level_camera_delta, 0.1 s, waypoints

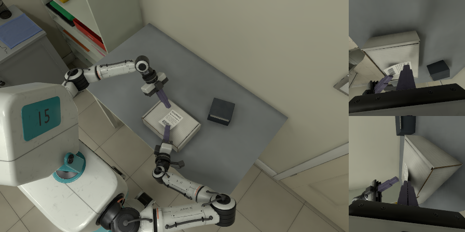R -35 1034 422, 8 31 95, -25 93 -28, 0. L -33 1010 541, 43 82 -38, 67 0 74, 0. Base. Camera 1932, 0 90 43, 100 0 0

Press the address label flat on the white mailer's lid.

R500500500500500500499 L508503493 B500500500
